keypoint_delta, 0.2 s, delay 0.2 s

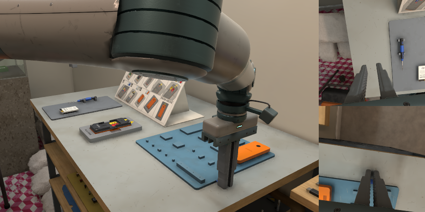R 159 390 573, 0 100 -1, -84 0 -55, 7. L -398 244 1282, 0 100 0, 58 -1 -81, 23. Base. Camera 402, 0 33 94, 100 0 0

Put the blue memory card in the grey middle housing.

R501499497512501509487501493 L500500500
